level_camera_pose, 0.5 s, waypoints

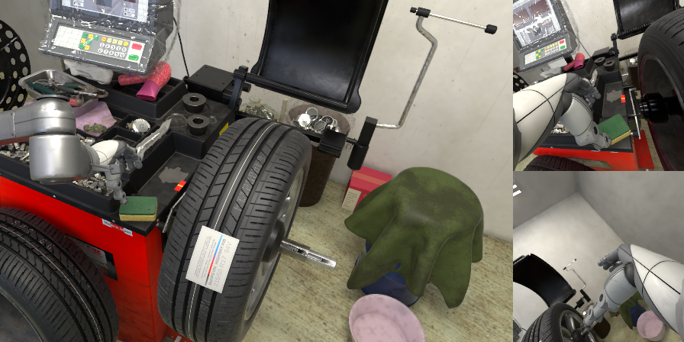R 248 535 73, -23 2 97, 93 -30 23, 104, tips 9 -10 133, 25 112 135, 7 113 135, -11 113 131. L -205 628 640, 28 94 16, 1 17 -99, 80, tips 11 -3 134, 25 -99 135, 6 -99 135, -11 -100 132. Camera 1428, 8 66 75, 99 -12 0
R562634268477502597593470523104t500500500i500500500m500500500r500500500 L449657410528594516501517401080t500500500i500500500m500500500r500500500

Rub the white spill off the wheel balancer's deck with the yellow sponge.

L446654408528595516501517401080t500501500
